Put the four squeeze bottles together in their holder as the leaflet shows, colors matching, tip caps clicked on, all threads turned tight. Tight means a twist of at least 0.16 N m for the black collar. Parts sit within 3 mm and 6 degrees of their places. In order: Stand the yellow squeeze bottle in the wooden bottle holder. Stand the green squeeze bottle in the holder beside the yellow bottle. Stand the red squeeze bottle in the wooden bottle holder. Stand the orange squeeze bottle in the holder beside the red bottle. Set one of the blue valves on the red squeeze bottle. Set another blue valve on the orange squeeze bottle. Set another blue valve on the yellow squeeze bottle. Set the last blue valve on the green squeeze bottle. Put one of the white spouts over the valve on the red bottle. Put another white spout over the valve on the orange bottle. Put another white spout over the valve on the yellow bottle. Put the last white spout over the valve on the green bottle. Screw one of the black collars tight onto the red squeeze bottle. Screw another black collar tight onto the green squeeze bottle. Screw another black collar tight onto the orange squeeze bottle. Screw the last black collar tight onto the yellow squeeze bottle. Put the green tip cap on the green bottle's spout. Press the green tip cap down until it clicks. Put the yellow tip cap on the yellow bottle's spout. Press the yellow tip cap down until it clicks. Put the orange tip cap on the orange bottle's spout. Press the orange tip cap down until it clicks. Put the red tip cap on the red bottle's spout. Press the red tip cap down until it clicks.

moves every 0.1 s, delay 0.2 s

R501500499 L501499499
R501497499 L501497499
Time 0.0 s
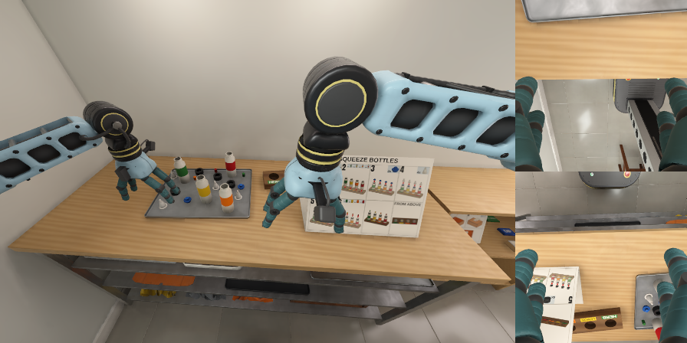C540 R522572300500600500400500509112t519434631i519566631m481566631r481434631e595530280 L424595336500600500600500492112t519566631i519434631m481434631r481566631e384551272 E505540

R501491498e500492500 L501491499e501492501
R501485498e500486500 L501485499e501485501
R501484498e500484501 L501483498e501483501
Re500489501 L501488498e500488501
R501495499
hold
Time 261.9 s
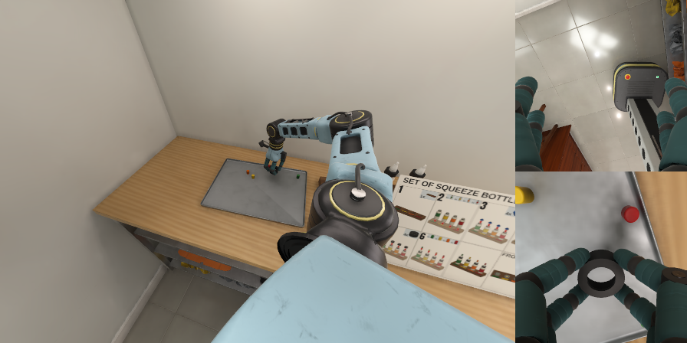C545 R525644401500600501559499581020t520483630i519519631m481519630r481482630e564560341 L370594219500600500558500581112t519566631i519434631m481434631r481566631e404550151 E446544

R540474495500476500500
R540473495499476500500
R540473495499476500500
R539473495499477500500
R539474495500477499500e519501482
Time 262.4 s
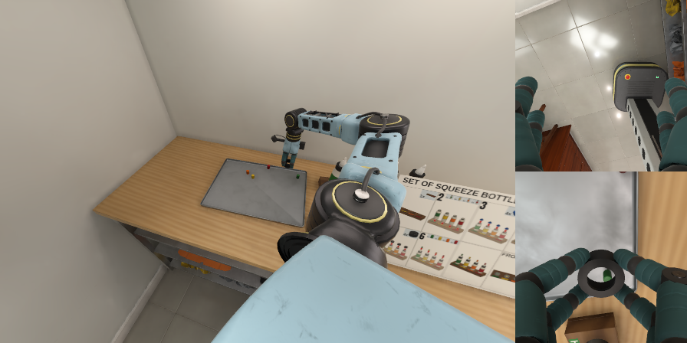C545 R541633400500600500527500596020t520483630i519519631m481518630r481482630e575559333 L370594219500600500558500581112t519566631i519434631m481434631r481566631e403550151 E446544

R540474495500477499500e518503482
R540474495500476499500
R540474495500476500500
R539474495500476500500
R539474495500477500500
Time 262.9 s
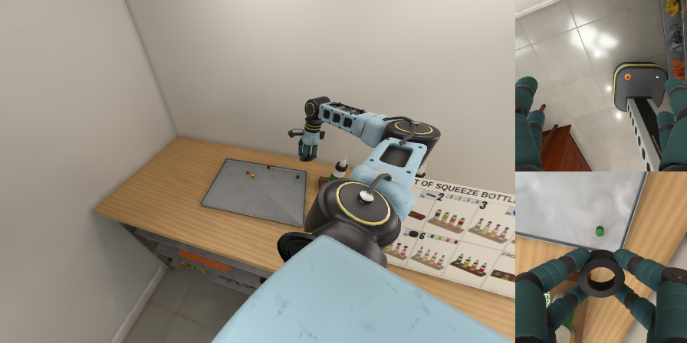C545 R558622398500600501493499600020t520483630i519519631m481518630r481482630e583559326 L369593219500600500558500581112t519566631i519434631m481434631r481566631e403550151 E446544

R539474495500477499500
R540474494500476499500
R539475494500476499500
R539476493500476499500
R538478491499476499500
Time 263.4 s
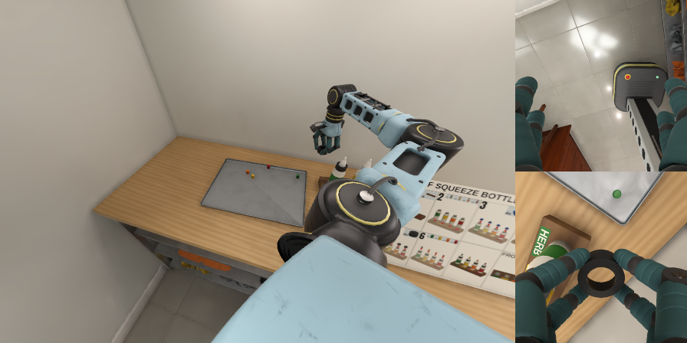C545 R575611396500600501459499591020t520483630i519519631m481518630r481482630e588558320 L369594219500600500558500581112t519566631i519434631m481434631r481566631e403550151 E446544

R537480489499476499500
R536482488500477500500
R535484486500477500500e508500488
R534486483500477500500e508501487
R533490480500476499500
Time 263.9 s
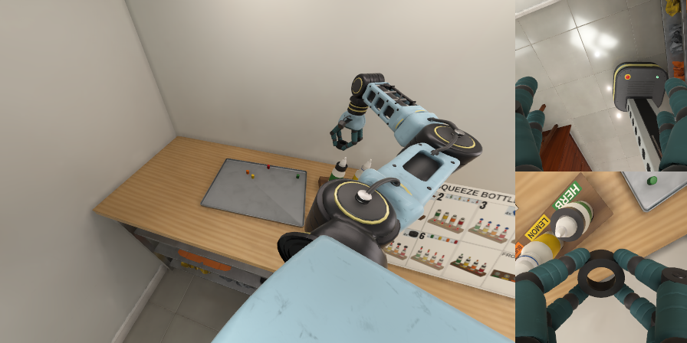C545 R590603392499600500430499572020t520483630i519519631m481518630r481482630e590557316 L369594219500600500558500581112t519566631i519434631m481434631r481566631e403550151 E446544

R532493477500476499500
R531496475500476499500
R530498473500477500500
R528501473500477500500
R526504475500479500500
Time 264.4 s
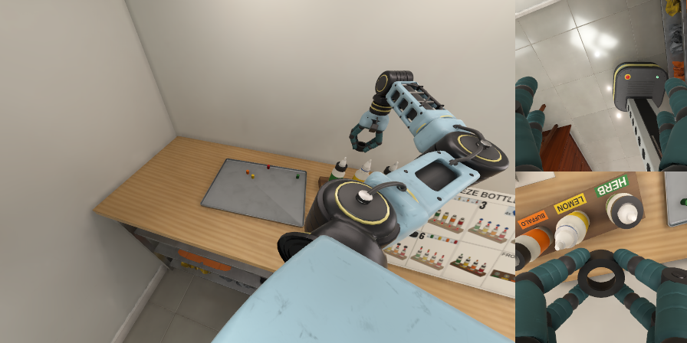C545 R604600383500600500410500543020t520483630i519519631m481518630r481482630e595557308 L369594219500600500558500581112t519566631i519434631m481434631r481566631e403550151 E446544

R519511482500485500500
R511515489500491500500
R505513495
hold
hold
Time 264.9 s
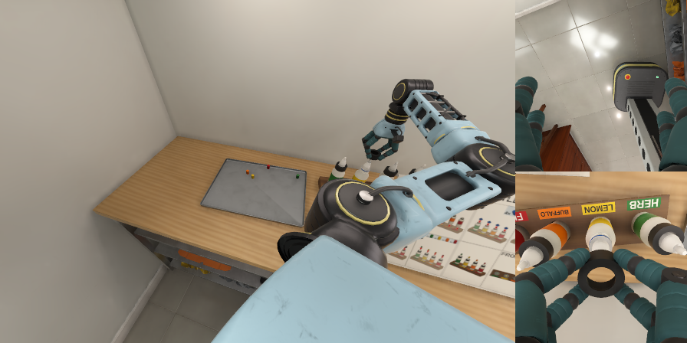C545 R611604377500600500403500524020t520483630i519519631m481518630r481482630e597558302 L369594219500600500558500581112t519566631i519434631m481434631r481566631e403550152 E446544

R500500498
hold
hold
R499504498
R499511497
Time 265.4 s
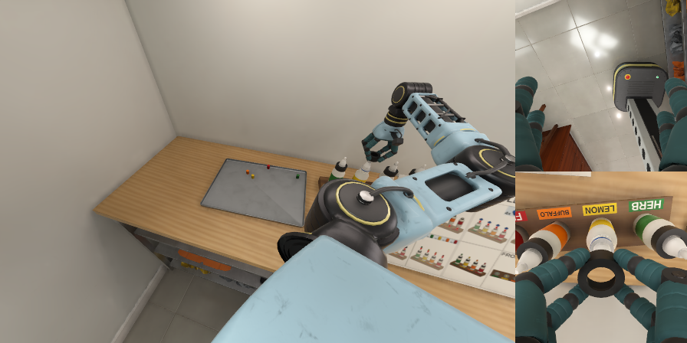C545 R611605376500600500403500524020t520483630i519519631m481518630r481482630e597559302 L369594219500600500558500581112t519566631i519434631m481434631r481566631e403550152 E446544

R499519497
R500524498
R500523499
R500519499
hold
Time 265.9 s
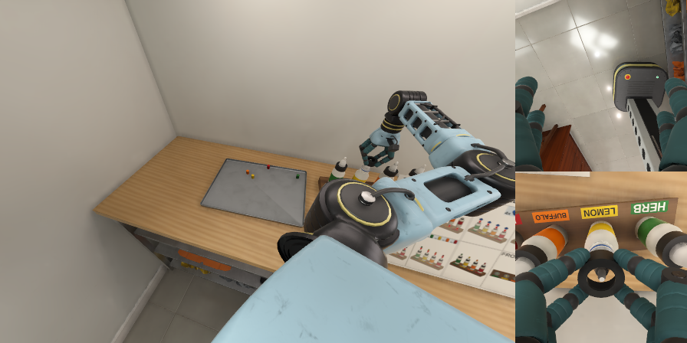C545 R611613376500600500403500524020t520483630i519519631m481518630r481482630e597561301 L369594219500600500558500581112t519566631i519434631m481434631r481566631e403550152 E446544

hold
R500500499
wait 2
R500502500
R500504500
R500505500
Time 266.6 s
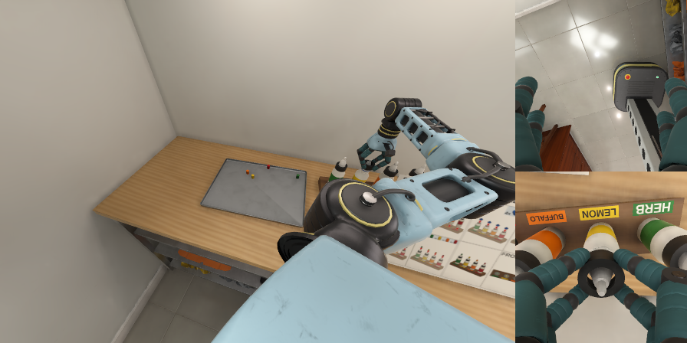C545 R611616376500600500403500524020t520483630i519519631m481518630r481482630e597562301 L369594219500600500558500581112t519566631i519434631m481434631r481566631e403550151 E446544

R500505500
R500504499
R500504498
R500506498
R500507498
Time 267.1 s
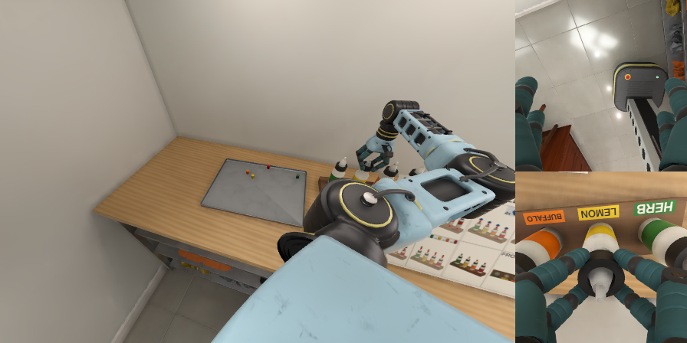C545 R611618376500600500403500524020t520483630i519519631m481518630r481482630e597562301 L369594219500600500558500581112t519566631i519434631m481434631r481566631e403550151 E446544

R500506499
hold
hold
hold
hold
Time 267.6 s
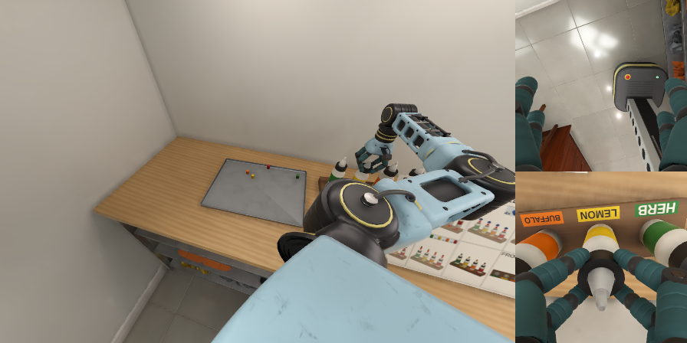C545 R611620376500600500403500524020t520483630i519519630m481518630r481482630e597563301 L369594219500600500558500581112t519566631i519434631m481434631r481566631e403550152 E446544

R501501499500507500500
R501502499500520500500
R501503499500537500500
R500503500500553500500
R500502500500564500500
R500503500500569500500
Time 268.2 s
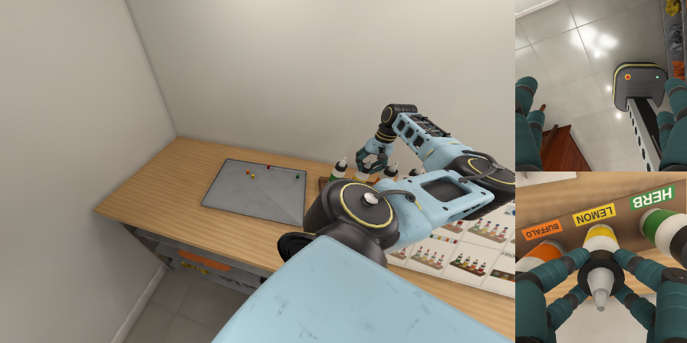C545 R611620376500600501417500556020t520483630i519519630m481518630r481482630e597563301 L369594219500600500558500581112t519566631i519434631m481434631r481566631e403550152 E446544

R501503500500570500500
R501503500500570500500
R500503500500571500500
R500503500500571500500
R500503499500571500500
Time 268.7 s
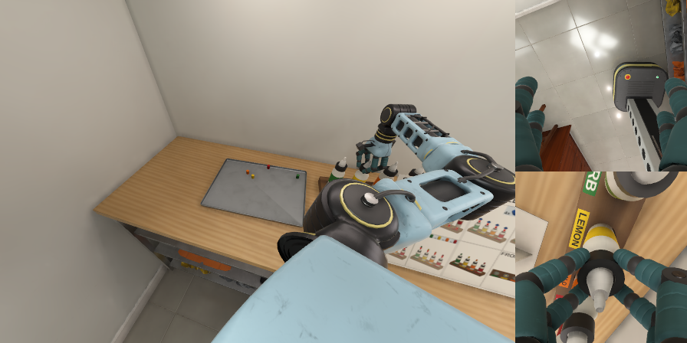C545 R611620376501600500503500600020t520483630i519519630m481518630r481482630e597563301 L369594219500600500558500581112t519566631i519434631m481434631r481566631e403550152 E446544

R501503499500570500500
R501503500500570500500
R501504500500571500500
R500503500500571500500
R500503500500571500500
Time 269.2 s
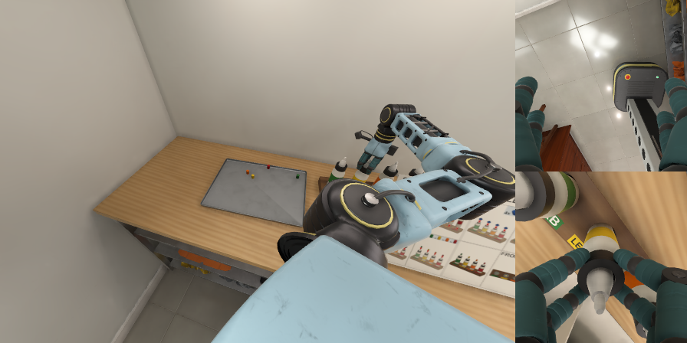C545 R611620376501600499587500550020t520483630i519519630m481518630r481482630e597564302 L369594219500600500558500581112t519566631i519434631m481434631r481566631e403550152 E446544

R501503500501570500500
R501504500501570500500
R501504500500571500500
R500503500500571500500
R501503500500569500500
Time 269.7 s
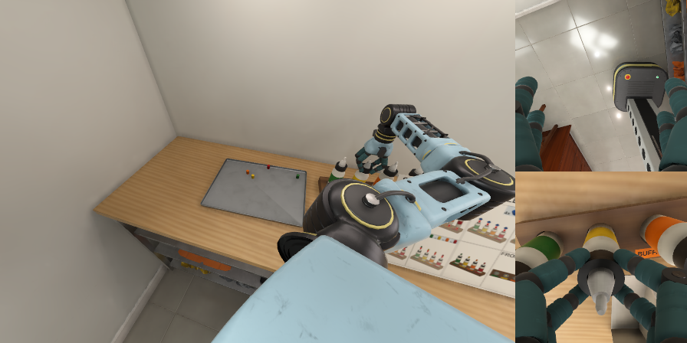C545 R611620376500600500588500452020t520483630i519519630m481518630r481482630e597564302 L369594219500600500558500581112t519566631i519434631m481434631r481566631e403550152 E446544

R501503500500566500500
R501504500500553500500
R501503500500533500500
hold
hold
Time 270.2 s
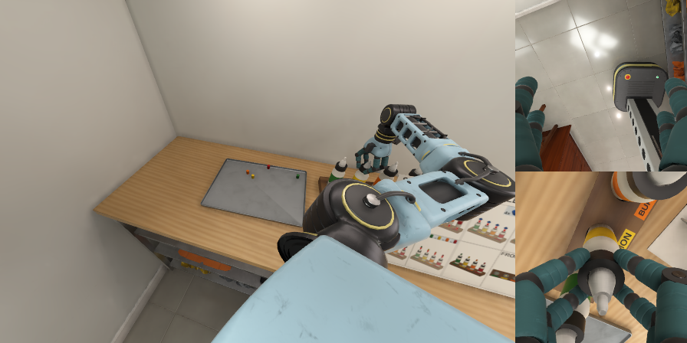C545 R611621376500600499522499402020t520483630i519519630m481518630r481482630e597565302 L369594219500600500558500581112t519566631i519434631m481434631r481566631e403550152 E446544

hold
hold
R501499500t499516493i500473487m500474487r500526487
R501498500500501500500t499506498i500486495m500487495r500513495
Rt499495501i500502500m500503500r500497500
R501498500501498500500t499491501i500508501m500509501r500492501
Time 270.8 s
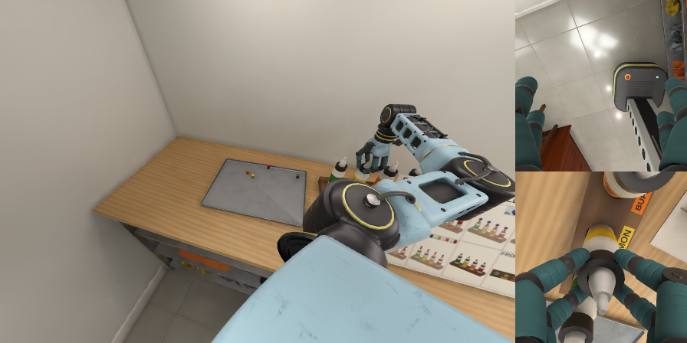C545 R611620376500600499518499402021t520482630i519519630m481518630r481481630e597565302 L369594219500600500558500581112t519566631i519434631m481434631r481566631e403550152 E446544

R500499499501486500500t499491501i500509501m500509501r500492501
R500499499500471500500t499492501i500509501m500509501r500492501
R500499499500454500500t499497500i500504500m500504500r500496500
R501499499500441500500t499500500i500501500m500501500r500499500
R501500499500434500500t500502500i500499500m500499500
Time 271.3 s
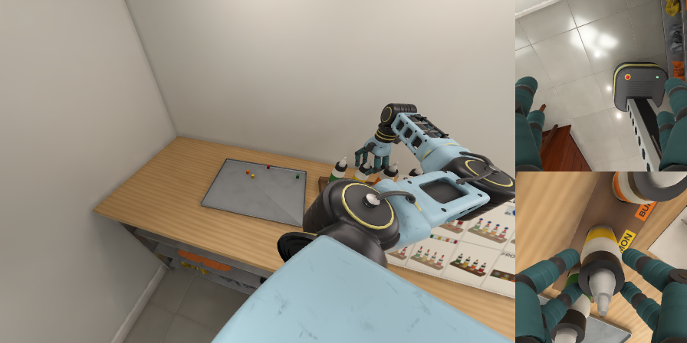C545 R611620376500600500544499410041t519471631i519528631m481528631r481472631e597564301 L369594219500600500558500581112t519566631i519434631m481434631r481566631e403550152 E446544

R501500499500431500500t500501500r500501500
R500500499500431501500
R500499498500430501500
R500499498500430500500
R500499499500430500500e500501501
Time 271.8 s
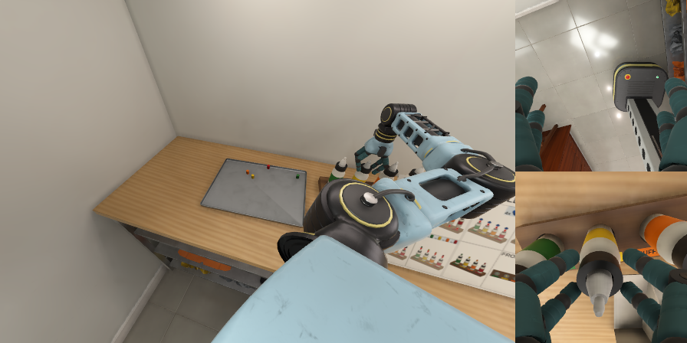C545 R611620376500600500599500487039t518473631i519527631m481527631r481472631e597562301 L369594219500600500558500581112t519566631i519434631m481434631r481566631e403550151 E446544

R500499499500430500500
R500499499500430501500
R500500499500430500500
R501500499500431500500
R500500499500431500500
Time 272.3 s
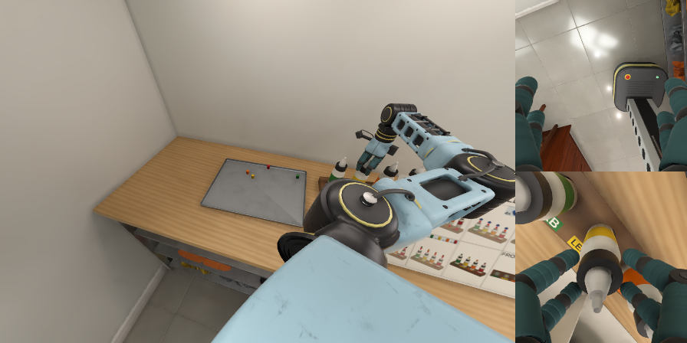C545 R611620376500600500562500578039t518473631i519527631m481527631r481473631e597562301 L369594219500600500558500581112t519566631i519434631m481434631r481566631e403550151 E446544

R500499499500430500500
R500499499499430500500
R501499499499430500500
R500499499499430500500e499502501
R500500499500430501500
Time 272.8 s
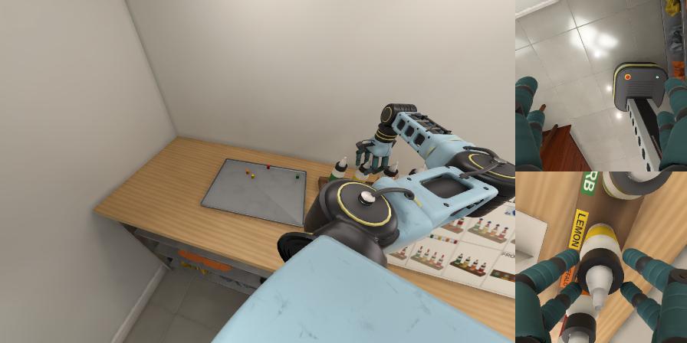C545 R611620376501600500465500594039t518473631i519527631m481527631r481473631e597561301 L369594219500600500558500581112t519566631i519434631m481434631r481566631e403550152 E446544

R500500499500430501500
R501500498500431500500
R500499499500431500500
R500499499500430500500
R500499499500430500500
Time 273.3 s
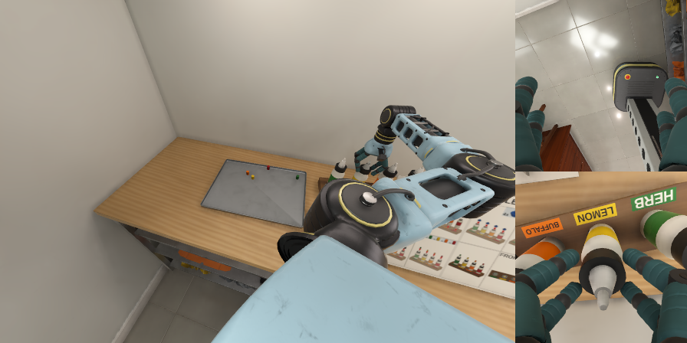C545 R611621376500600500402500519039t518473631i519527631m481527631r481473631e597562301 L369595219500600500558500581112t519566631i519434631m481434631r481566631e403550151 E446544

R501500499500430500500e500502500
R500500499500430500500
R500499499500432500500
R500499499500441500500
R500499499500453500500
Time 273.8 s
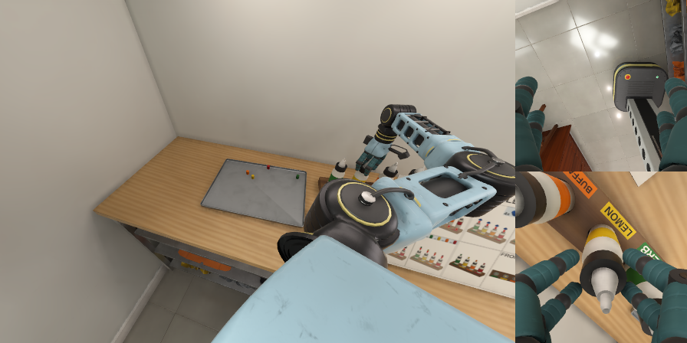C545 R611621376500600500432500426039t518473631i519527631m481527631r481473631e597561301 L369594219500600500558500581112t519566631i519434631m481434631r481566631e403550151 E446544

R500499499500471500500
hold
hold
R501500499500499500500
hold
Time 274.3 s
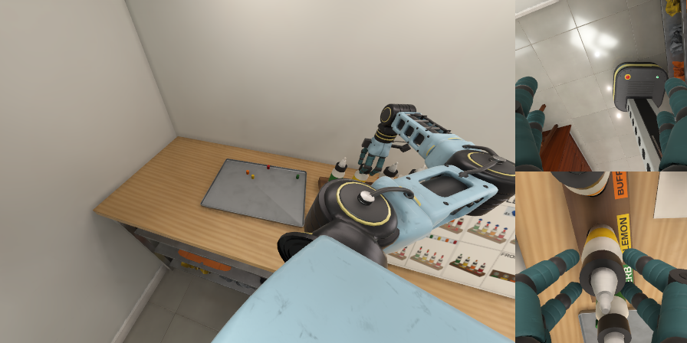C545 R611620376500600500469500405039t518473631i519527631m481527631r481473631e597560301 L369594219500600500558500581112t519566631i519434631m481434631r481566631e403550151 E446544

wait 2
Rt500505500i500494500m500495500r500506500
R500499498
Rt500505500i500494500m500495500
Rt500506500i500494500m500495500r500506500
Rt500505500i500494500m500495500r500506500
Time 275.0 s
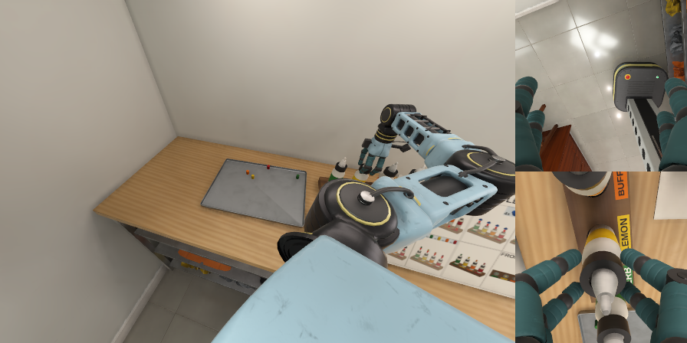C545 R611621376500600499470500405030t518477631i519523631m481524631r481477631e597560301 L369594219500600500558500581112t519566631i519434631m481434631r481566631e403550151 E446544

Rt500506500i500494500m500499500r500501500
R500500499t500504499i500493498m500494498r500507498
R500501499t500511496i500482493m500481493r500519493
R500502499t500515493i500476489m500474489r500526489
R500503499m500476490
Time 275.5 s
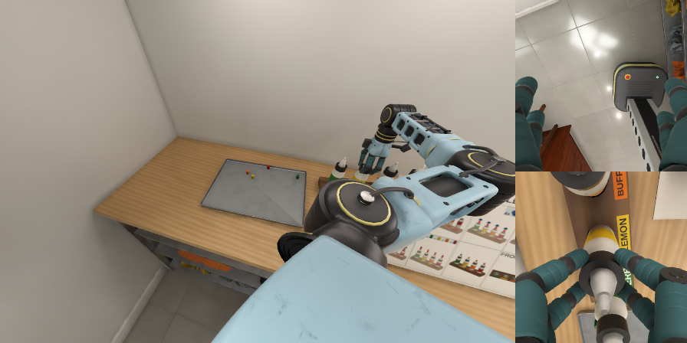C545 R611621376500600499470500405021t518482631i519519632m481521631r481480631e597561301 L369594219500600500558500581112t519566631i519434631m481434631r481566631e403550151 E446544

R500504499r500523490
R501504499t500514494i500475488m500474489r500526488
R501504500500508500500t500516493i500472486m500471487r500529486
R501504500500521500500t499518492i500470484m500469485r500531484
R501504500500538500500
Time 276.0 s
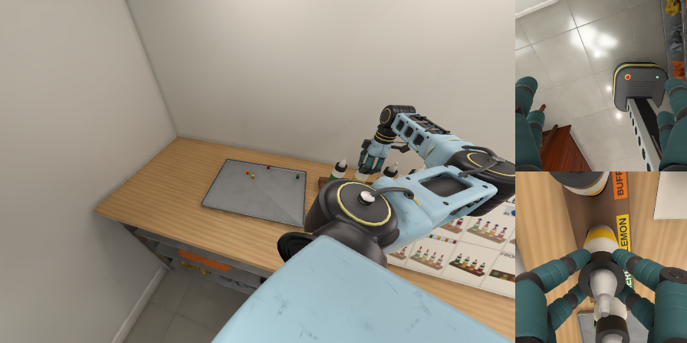C545 R611621376500600500468500405018t519484630i519517631m481519631r481481631e597561302 L369594219500600500558500581112t519566631i519434631m481434631r481566631e403550152 E446544

R501503500500553500500
R501503500500563500500
R501503500500568500500
R501504500500570500500
R501504500500571500500
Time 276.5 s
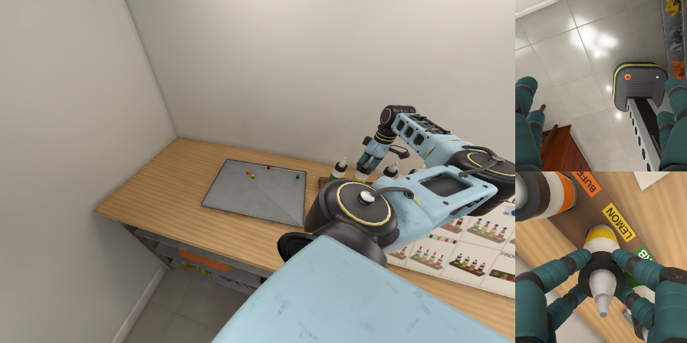C545 R611621376500600500413500450017t519484630i519517630m481519630r481481631e597561302 L369594219500600500558500581112t519566631i519434631m481434631r481566631e403550152 E446544

R501504500500571500500
R501503500500571500500
R501503500500571500500
R501504500500571500500
R502504500500570501500
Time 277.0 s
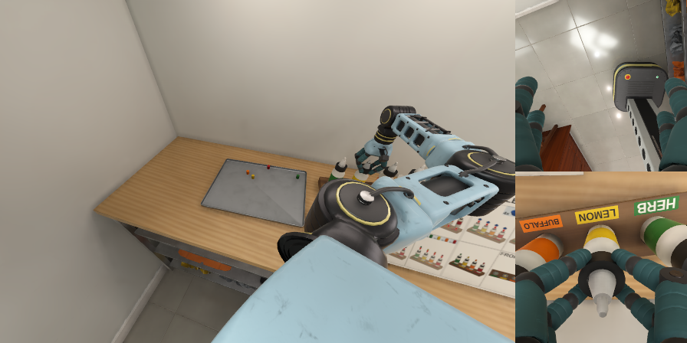C545 R611621376500600500413500549017t519484630i519517630m481519630r481481631e597560302 L369594219500600500558500581112t519566631i519434631m481434631r481566631e403550152 E446544

R502504500500570501500
R502503500500571501500
R501503500500571500500
R501504500500571500500
R501504500500570500500
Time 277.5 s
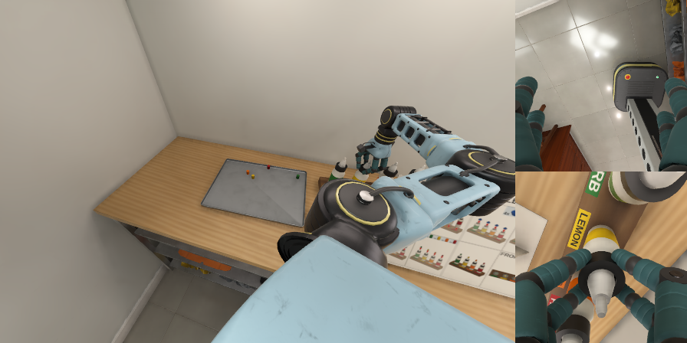C545 R611621376500600501496499600017t519484630i519517630m481519630r481481631e598560301 L369594219500600500558500581112t519566631i519434631m481434631r481566631e403550152 E446544

R502504500500570501500
R502503500500571501500
R502503500500571500500
R502504500499571500500
R501504499500570500500
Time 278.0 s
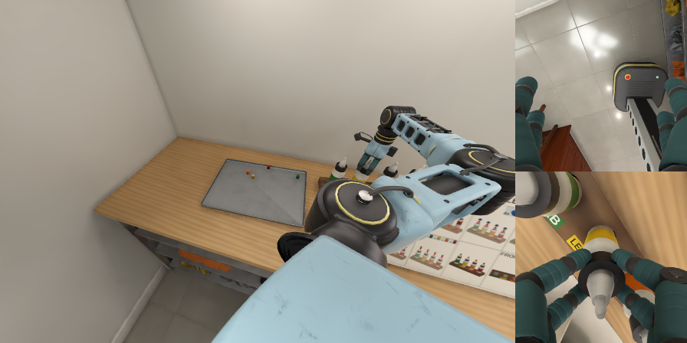C545 R611622377500600501584500555017t519484630i519517630m481519630r481481631e598559302 L369594219500600500558500581112t519566631i519434631m481434631r481566631e403550152 E446544

R501504499500571500500
R501503499500571500500
R502503499500571500500
R502504500500570500500
R501504500500570500500
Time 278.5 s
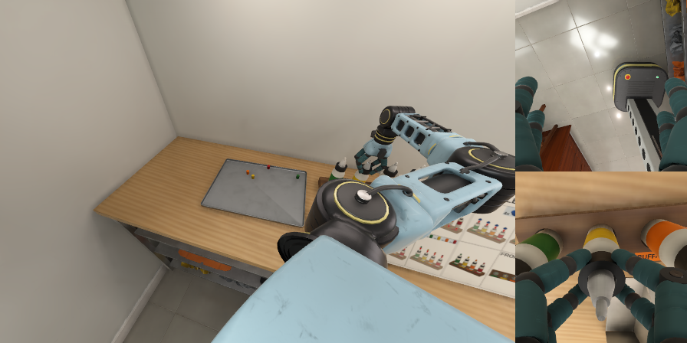C545 R611622376500600500590500457017t519484630i519517630m481519630r481481631e597558302 L369594219500600500558500581112t519566631i519434631m481434631r481566631e403550152 E446544

R501503500500565500500
R501503499500555500500i501471485m501470485r501531484
R501503499500539500500i501471485m501470485r501531484
R501503499500522500500i501471485m501470485r501531484
Rt499517493i501471485m501469485r501531484
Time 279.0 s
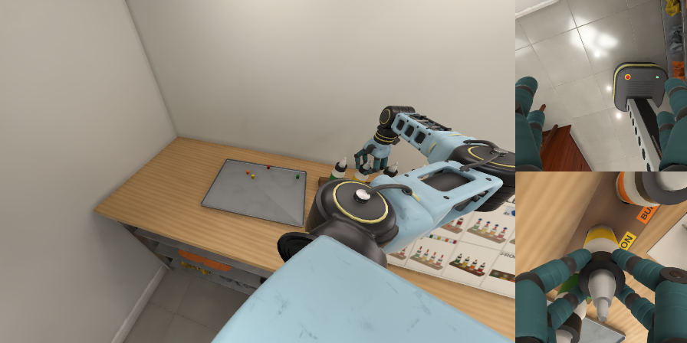C545 R611622376500600500526500403017t519484630i519517630m481519630r481481631e597557302 L369594219500600500558500581112t519566631i519434631m481434631r481566631e403550152 E446544

Ri501471485m501469485r501531484
R501503500i501471485m501469485r501531484
Ri502471485m502470485r502531484
R501500500t499513495i501477490m501476490r501524489
R501499499t500504498i500492497m500492497r500509497
R501498499500501500500t500499500i500501500m500501500r500499500
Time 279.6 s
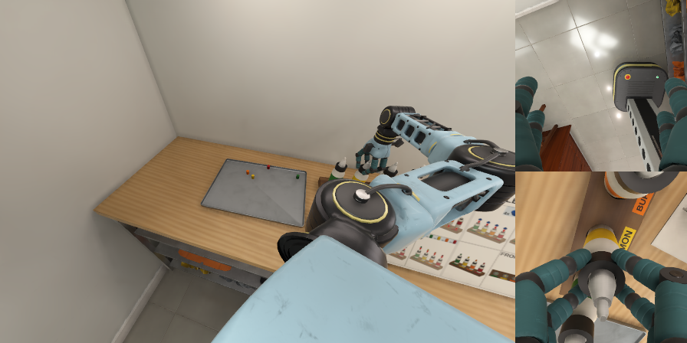C545 R611622376500600500518500402017t519484630i519517630m481519630r481481631e597557302 L369594219500600500558500581112t519566631i519434631m481434631r481566631e403550152 E446544

Rt500497500i500503500m500503500r500497500
R500498499500498500500t500496500i500504500m500505500r500496500
R500499499500486500500t499492501i500508500m500507500r500493500
R500499499500471500500t499492501i500509500m500508500r500493500
R500499499500454500500i500506500m500503500r500497500
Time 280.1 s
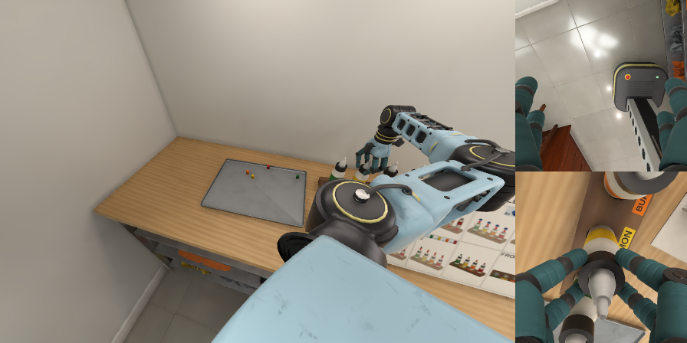C545 R611621376500600500522500402028t519478630i519522631m481524631r481476631e597557302 L369594219500600500558500581112t519566631i519434631m481434631r481566631e403550151 E446544

R500499499500441500500t500498500i500502500
R500499499500434500500
R500500499500431501500
R500500499500431501500
R500500499500430501500
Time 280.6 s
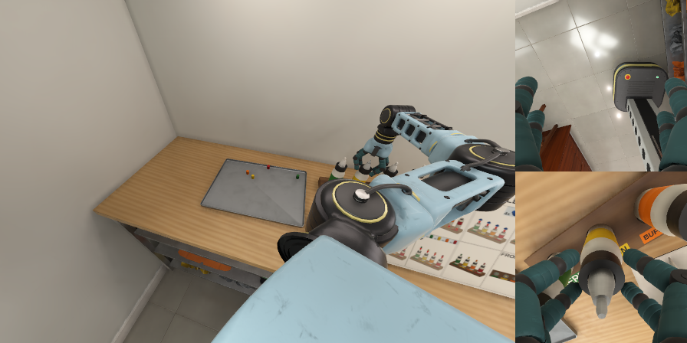C545 R611621376500600500586499449038t519473631i519528631m481528631r481473631e597557302 L369594219500600500558500581112t519566631i519434631m481434631r481566631e403550151 E446544

R501499499501430500500
R501499499501430500500
R501499499500430500500
R500499499500430500500
R500500499500430500500e500503500
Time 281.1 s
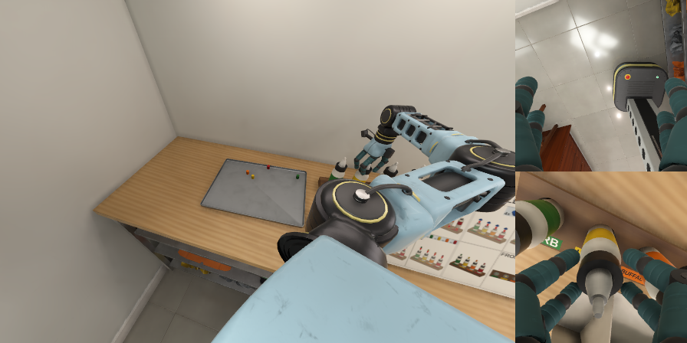C545 R611621376500600500588500547038t519473631i519528631m481528631r481473631e597557301 L369594219500600500558500581112t519566631i519434631m481434631r481566631e403550151 E446544

R500500499500431500500
R500500499500431500500
R500499499500430500500
R500499499500430500500
R500499499500430500500
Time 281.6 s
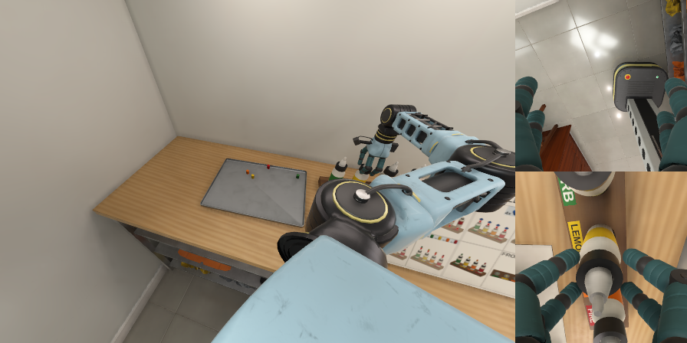C545 R611621376500600500506500600038t519473631i519528631m481528631r481473631e597557301 L369593219500600500558500581112t519566631i519434631m481434631r481566631e403550151 E446544

R500499499500430500500
R500500499500430500500
R500500499500430500500
R500500499500434500500
R501499499500450500500
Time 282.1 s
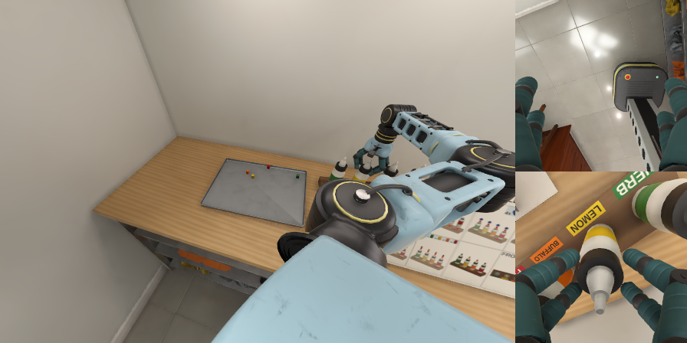C545 R611621376500600500418500557038t519473631i519528631m481528631r481473631e597557301 L369594219500600500558500581112t519566631i519434631m481434631r481566631e403550151 E446544

R501499498500470500500
R500499498500487500500
hold
R500499499
hold
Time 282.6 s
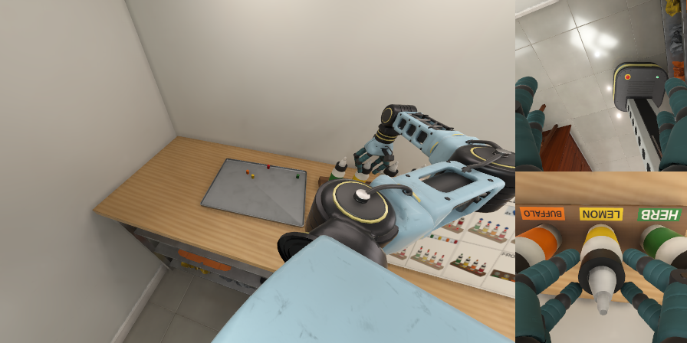C545 R611621376500600500401500514038t519473631i519528631m481528631r481473631e597557301 L369594219500600500558500581112t519566631i519434631m481434631r481566631e403550151 E446544

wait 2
Rt500504500i500495500m500496500r500505500
hold
Rt500504500m500496500r500505500
Rt500504500i500495500m500496500r500505500
R500500499500499500500t500504500i500495500m500496500r500505500
Rt500504500m500496500r500505500
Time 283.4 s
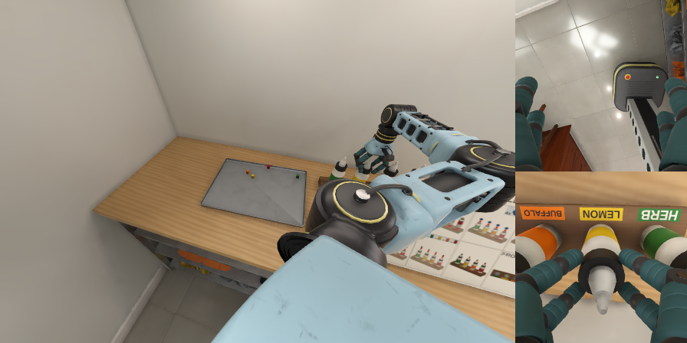C545 R611621376500600500401500514030t519477631i519523631m481524631r481477631e597557301 L369594219500600500558500581112t519566631i519434631m481434631r481566631e403550151 E446544

R500502499t500499500i500501500m500496500r500505500
R500505499t500506498i500490497m500492498r500509497
R501507499t500520492i500469486m500471487r500529486
R501507499t500531483i500455470m500457472r500543470
R501508500t499533480i500452463m500454465r500546463
